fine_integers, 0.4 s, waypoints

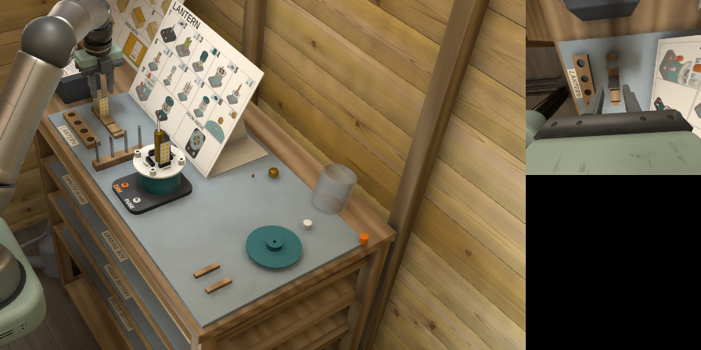R 486 376 108, 0 1 -100, 100 0 0, 34. Camera -62 -975 1100, 48 58 -66, 81 -58 8
48564,37567,10817,-22181,-22169,-87,3396

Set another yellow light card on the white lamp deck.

48666,37247,7915,-21957,-22121,-323,3396
